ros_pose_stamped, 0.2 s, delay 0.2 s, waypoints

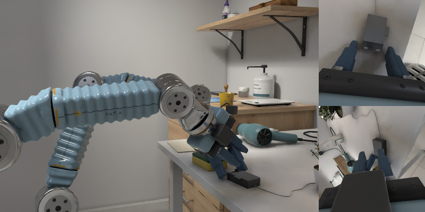R 553 281 91, 39 66 -64, -32 -56 -77, 26. L 516 380 20, 55 -34 -76, -52 -85 0, 60. Camera 730 -401 290, -48 87 -13, 88 48 -1
right_pose: {position: {x: 0.5528, y: 0.2813, z: 0.0913}, orientation: {x: -0.875, y: 0.235, z: -0.113, w: 0.409}}
right_gripper: {position: 0.0258}
left_pose: {position: {x: 0.5155, y: 0.3800, z: 0.0200}, orientation: {x: 0.902, y: -0.256, z: 0.334, w: 0.093}}
left_gripper: {position: 0.0596}

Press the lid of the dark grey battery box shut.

right_pose: {position: {x: 0.5335, y: 0.1914, z: 0.1113}, orientation: {x: -0.874, y: 0.236, z: -0.110, w: 0.411}}
right_gripper: {position: 0.0874}
left_pose: {position: {x: 0.5198, y: 0.3826, z: 0.0400}, orientation: {x: 0.914, y: -0.296, z: 0.277, w: 0.016}}
